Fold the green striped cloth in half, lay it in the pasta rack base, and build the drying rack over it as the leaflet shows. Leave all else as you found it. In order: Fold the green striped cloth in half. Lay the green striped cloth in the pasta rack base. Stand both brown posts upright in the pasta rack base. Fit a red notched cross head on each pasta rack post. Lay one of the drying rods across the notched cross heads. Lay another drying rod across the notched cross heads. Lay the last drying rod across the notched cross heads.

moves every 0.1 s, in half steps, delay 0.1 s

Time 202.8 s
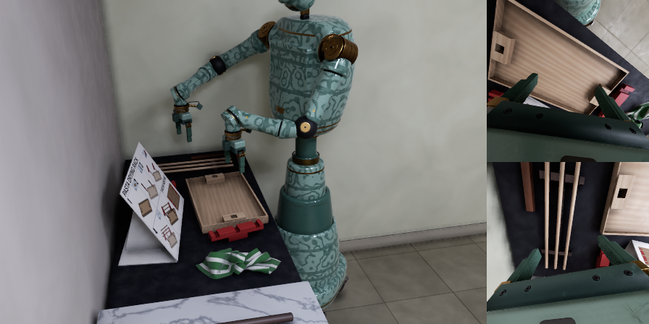C525 R423708778500600500550500414110e465636835 L485713700500600500551500414110e555666687

hold
L498498502
L490490505500500504500e493494491
L479476510501498508500e486484473
R502498500 L469466515501498512500e476470458
L465460519501496514500e469458446
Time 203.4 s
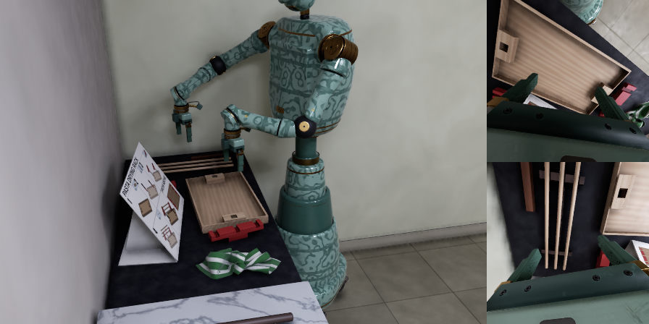C525 R423708778500600500550500414110e465636835 L482710702497600501551502414110e552663682

L469458519501494512500e466444435
L483462515503492508500e466432427
L500470504504488504500e469422422
L517482489504480498500e478416424
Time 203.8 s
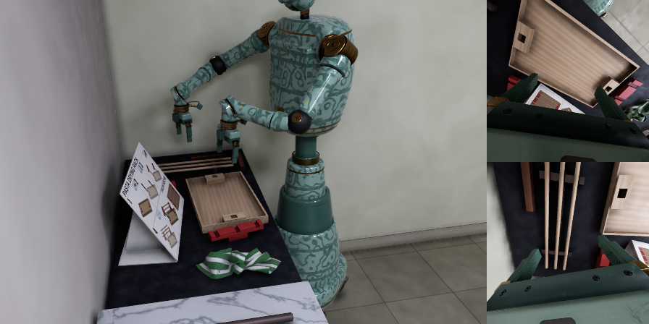C525 R424708778500600500550500414110e465636835 L476703705489599501554507416110e547653672

L532492473503474492500e484414429
L539498461501472488500e491414437
L542500454501470488500e498422446
L540498455501470488500e502434456
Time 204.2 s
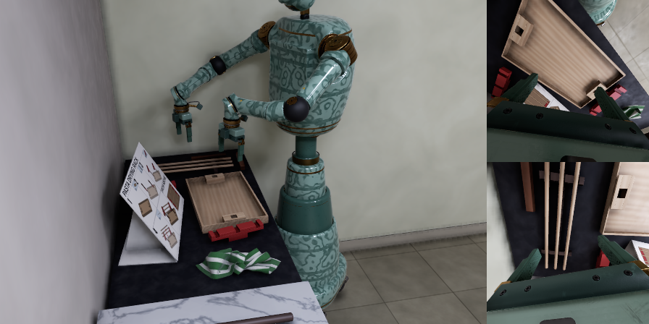C525 R424708778500600500550500414110e465636835 L483700699494600500569504428110e543632655

L533500461501474490500e505450467
L522500474501484494500e502466482
L511498487500492496500
hold
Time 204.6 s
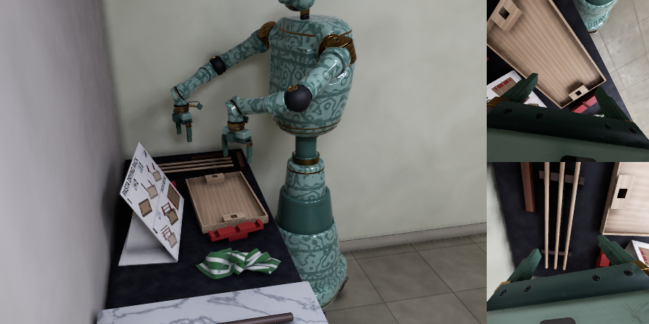C525 R424708778500600500550500414110e465636835 L488700693499600500580501439110e544625650

hold
R495496492500496502460 L506506505500500500460
R491492483498492502460 L515516511500500500460
R483484469496486504460 L532532517500500500471
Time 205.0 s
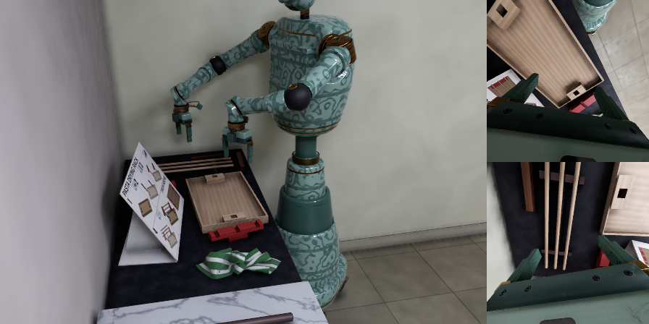C525 R423708777499600500551500414110e464636835 L489701693500600500580500441093e544625650

R476478458495482506483 L544546524
R472476448495478506500 L548552528500498500500
R472476450495478506500 L546550528
R479482462495482506500 L536538521
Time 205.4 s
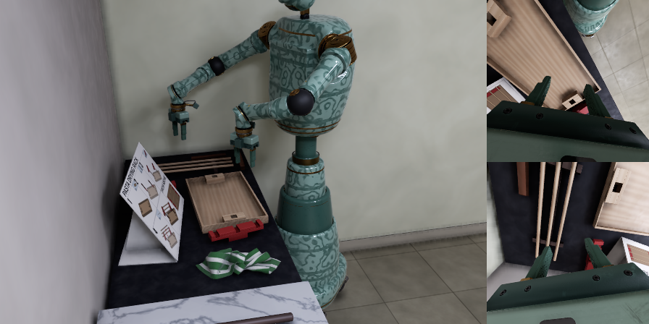C525 R418703767496600496563500423063e462636826 L498711698500600500581500441064e547632651

R488488477496490504500 L523524514
R495494490498496502500 L513512507
hold
hold
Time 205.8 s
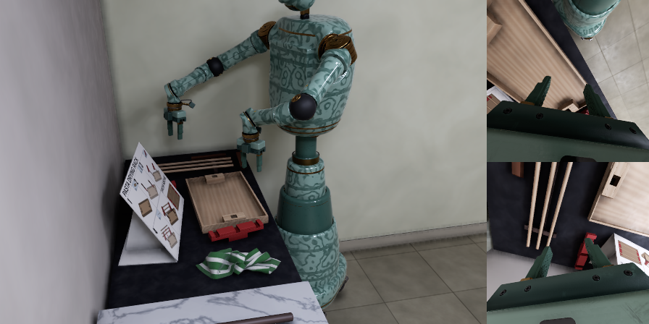C525 R415701763494600494568500427063e461636824 L502715700500600500581500441064e548634652

hold
hold
L500498500 B501504499
B502511498
B504520496
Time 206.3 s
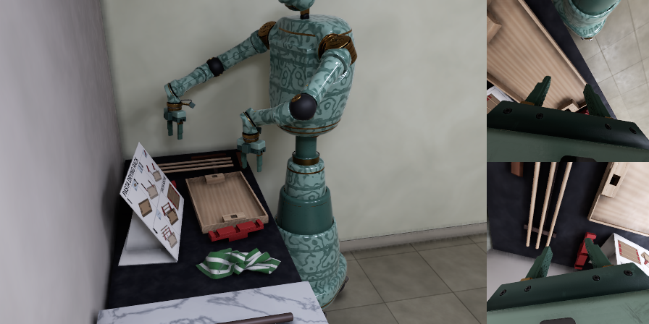C525 R415701763493600493568500427063e462636824 L502715700500600500581499441064e548634651

L504500496502500502500 B506529495
B508537494
B510543492
B511549491
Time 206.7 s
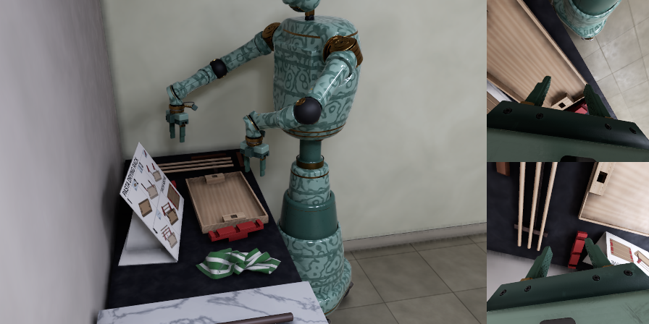C525 R420701752493600493567500426063e466636815 L506715688500600500580500440064e551634640

B512555490
B514561489
B515564488
L500500498 B515567488
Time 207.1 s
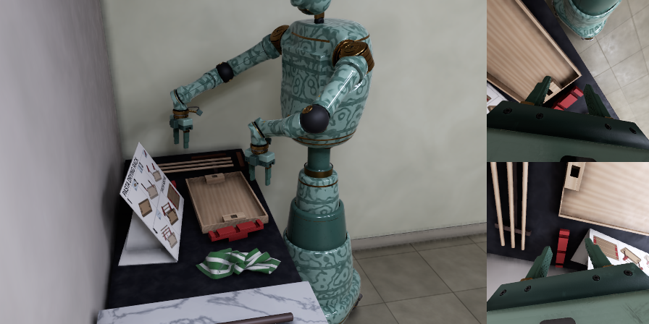C525 R426701734493600494565500424063e474636795 L510715666500600500578500438064e554634618

B515569488
B516570487
B516570487
B515568488
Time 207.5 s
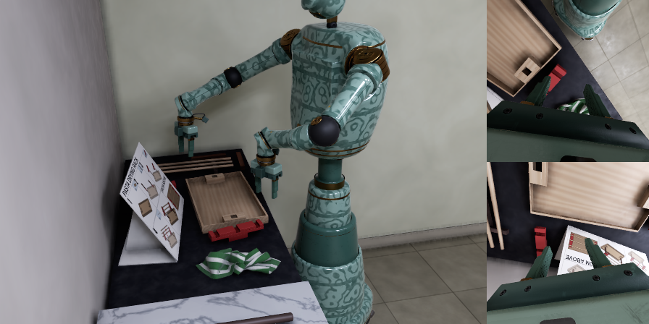C525 R435701707493600494561500421063e486636764 L516715636500600500575501434064e558634584

B515566488
B514563488
B513559489
B512554491
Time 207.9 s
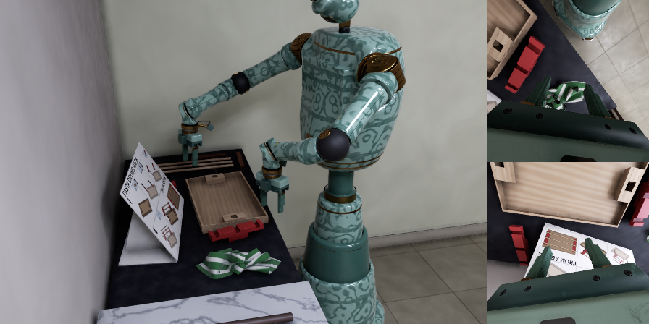C525 R440701688493600494559500419063e493636746 L519715615500600501573501432064e560634564

B511548492
B509541493
B507534494
B505526495
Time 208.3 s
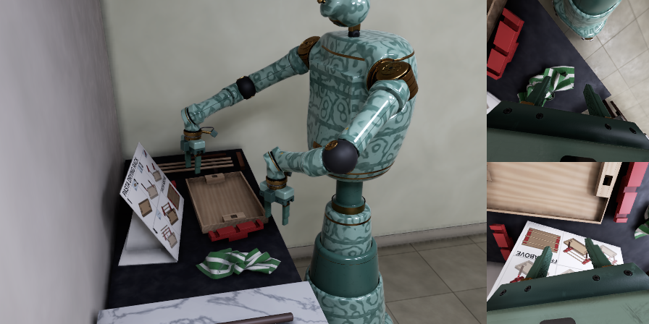C525 R445701670492600495557500418063e499636724 L522715595500600501572501430064e561634540

B504517496
B502509498
hold
hold
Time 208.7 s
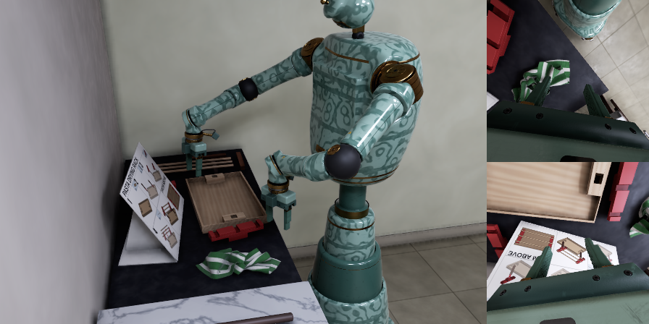C525 R446701666492600495556500417063e501636720 L522715591500600501571501430064e561634536

hold
hold
hold
hold
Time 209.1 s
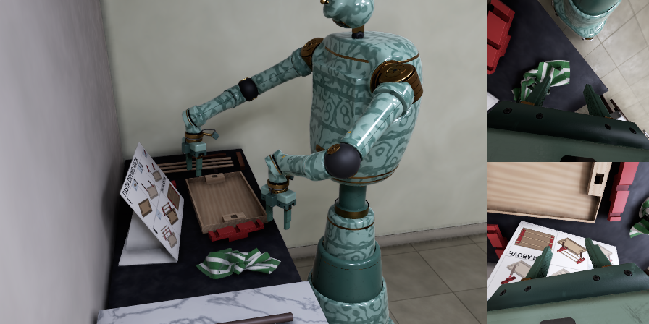C525 R446701667492600495556500417063e501636720 L522715591500600501571501430064e561634536

hold
R500498500 L504500504
R498498496 L508502505
R498496494500498502500 L510502505500498500500
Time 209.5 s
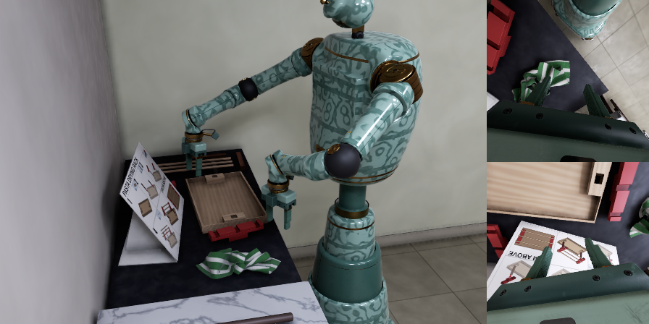C525 R446701667492600495556500417063e501636720 L523715592500600500571501430064e561634536

R498496496 L510502505
hold
hold
hold
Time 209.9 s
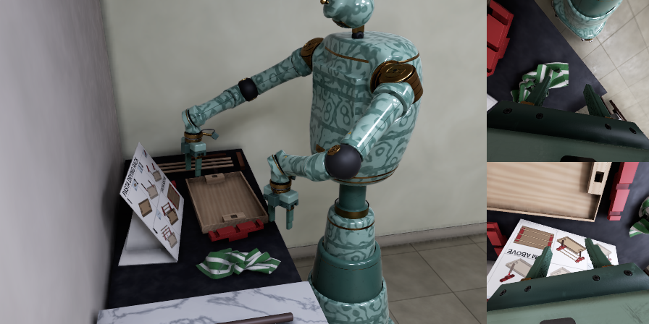C525 R445701666492600495557500418063e501636719 L524716592500600500572500430064e562635536

L500514500500496500472
L498532502500492500500
L494562502500488500500
L490586503500482500500
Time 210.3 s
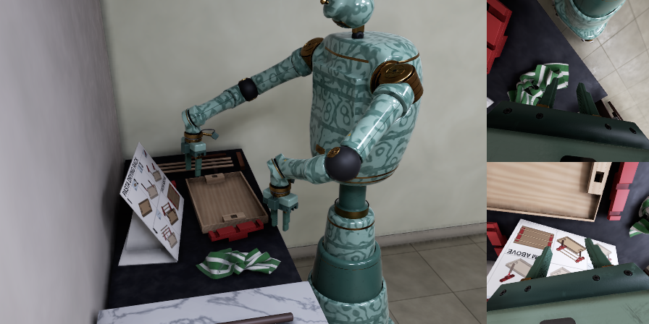C525 R445701666492600495557500418063e501636719 L524721593500600500575500433036e562637537

L490598503500478502500
L490598505498480502500
L494586502498486502500
L496568502500490502500
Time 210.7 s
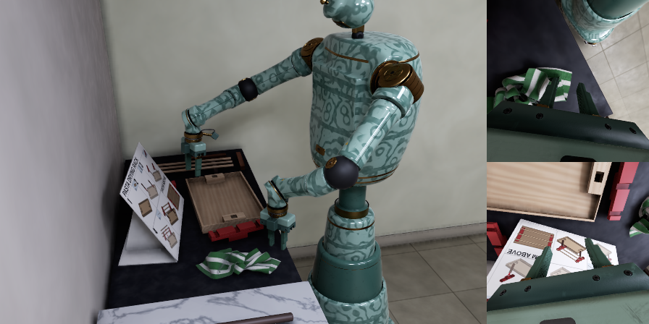C525 R445701666492600495557500418063e501636719 L522743593500600500584500445036e563649549

L498552500
L500540500
L500528500
L500518500
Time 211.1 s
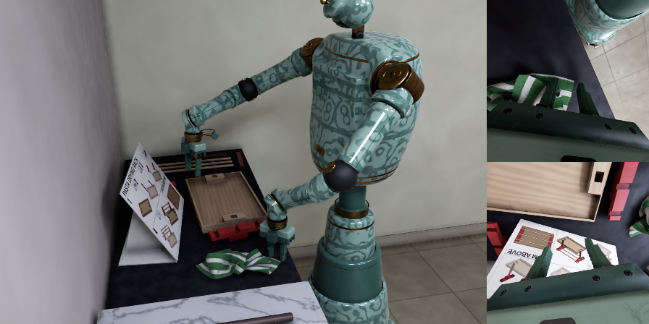C525 R445701666492600495557500418063e501636719 L522752593500600500585500447036e564654554

L500512500
L500506500
L500502500
hold
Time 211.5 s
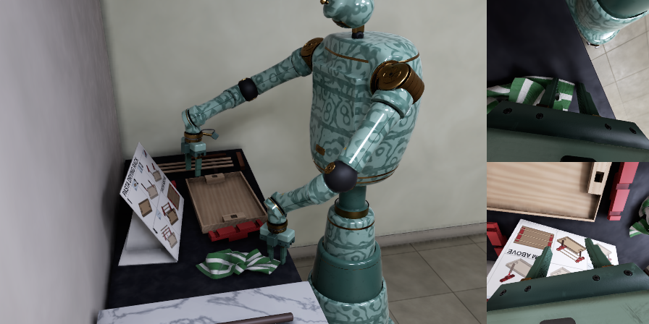C525 R445701666492600495557500418063e501636719 L522754593499600500585501447036e565655555

hold
L500504500
L500506500
hold
L502506498
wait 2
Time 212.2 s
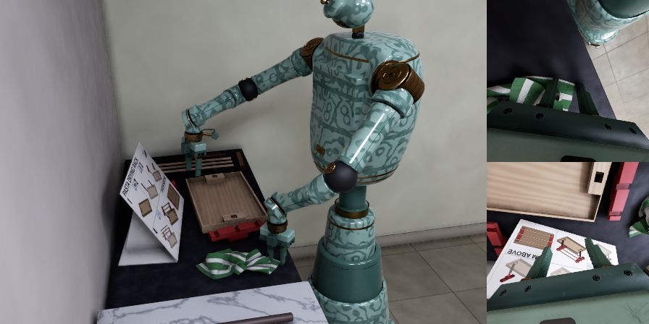C525 R445701666492599495557500418063e501636719 L521754593499600500585501447036e565655555

hold
L502504500500500498464
hold
hold
hold
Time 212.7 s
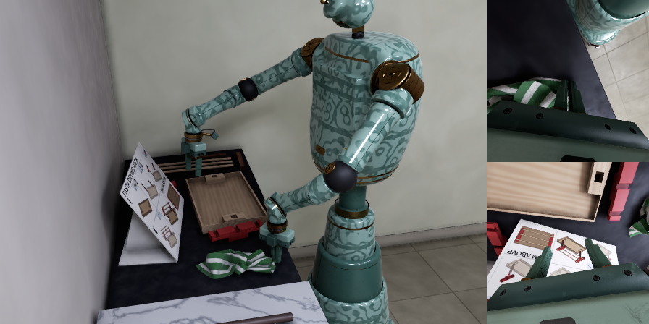C525 R445701666492600495557500418063e501636719 L521754593499600500585501447002e565655555

hold
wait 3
L502494498e494492495
L504480498
L500456500
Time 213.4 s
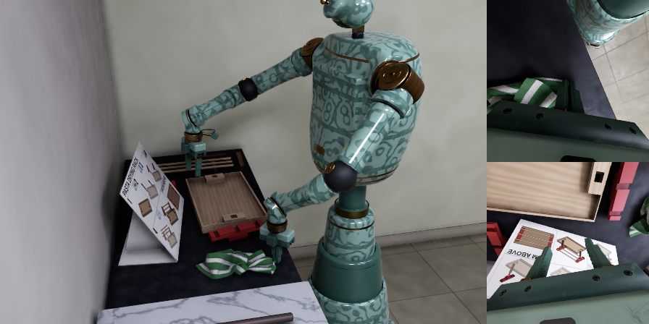C525 R445701666492599495557500418063e501636719 L522754593500600500585501447002e564654555

R500498500498498500520 L500436502500502500500
R502498498494496500500 L494424500500512500500
R504500496490492501500 L488424501500524498500
R505500492486486501500 L478426504500538498500
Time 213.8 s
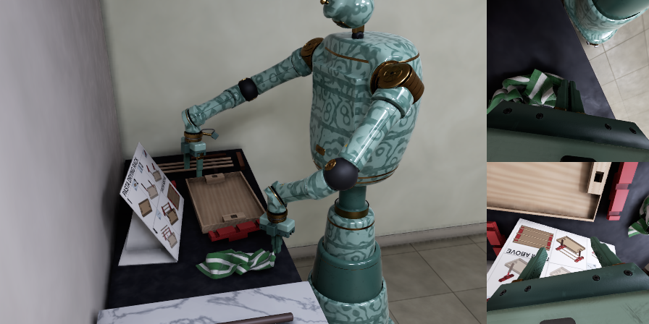C525 R445700666492599493558499419083e501636720 L521742593499600500583501444002e563649548

R507498489482482501500 L472430502498550498500
R507498489480480502500 L470430502498556498500
R507498489478480504500 L470432504500556498500
R509498489478480504500 L468432505500556500500e471454494
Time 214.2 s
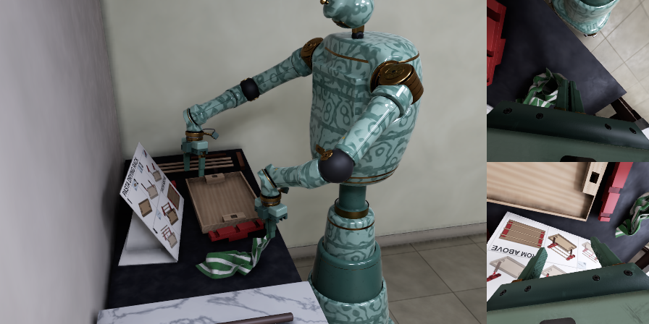C525 R446700664492598480567491427083e503637724 L516727594500600500560500420002e558641544

R507496489478482504500 L468432505500556500500
R507496489478482504500 L468430503500556498500
R507498489478482506500 L470432502500554498500
R507496491479482508500 L468432503500554500500
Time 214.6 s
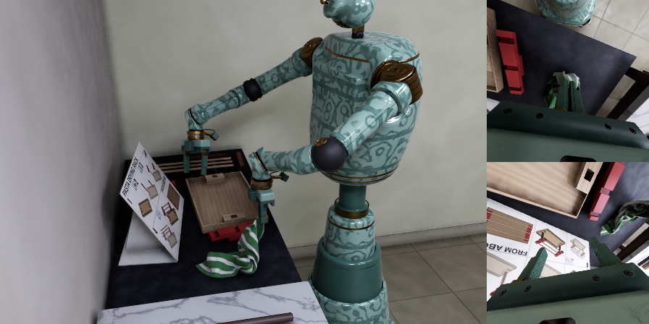C525 R448700661493593464577482439083e506639728 L509712595500600500523500403002e553631543

R509496491479482508500 L468432505498556500500
R509496489479482508500 L468430505498556498500
R513496487477482508500 L468428505500556498500
R525498486475480510500 L464420503500554498500
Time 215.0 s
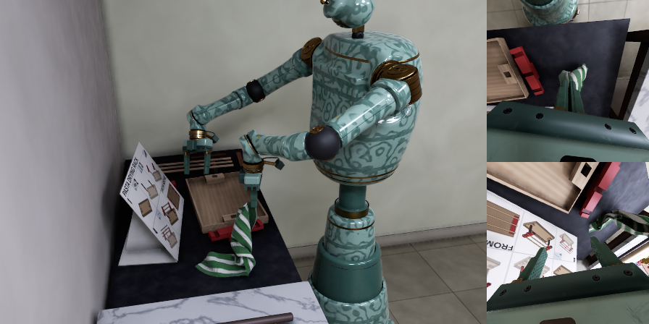C525 R449699659494586449586479453083e509641731 L502698596500600500483500401002e549623544

R535496485473480512500 L462410503500552500500
R545494484473480514500 L458402503500552500500
R551492482471480516500 L458398505500552500500
R554492479469480517500 L456396506498552500500
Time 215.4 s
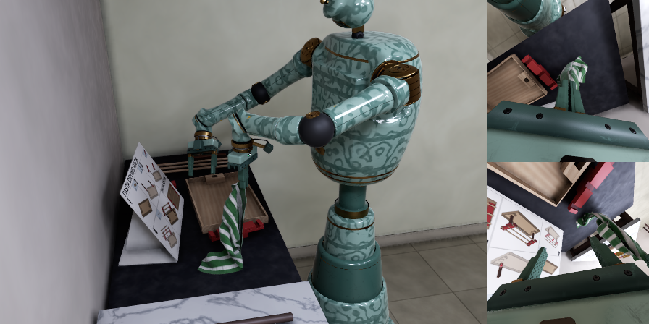C525 R457698655496573432594480473083e517646737 L493677596500600500443500418002e543611547

R554492479469480519500 L456396506498552498500
R555492481469482519500 L456396506500552498500
R555492481467482519500 L456398504500550500500
R551494484469484519500 L460406503500548500500
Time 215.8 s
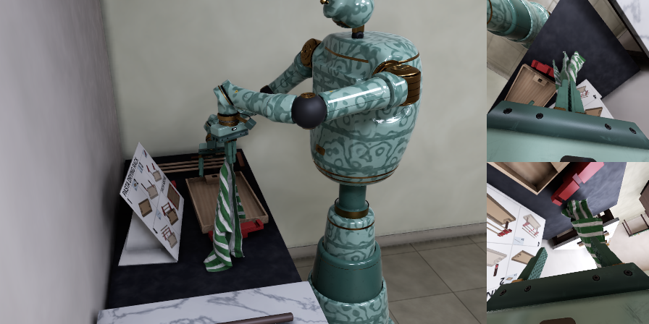C525 R467697652497558419598488488083e525650740 L485658598501600500419500441002e540603551

R545494484473486518500 L466422505500542500500
R531496489483492511500 L476460502498530500500
R518496495491496507500 L486498501498518500500
R508498497 L494526500
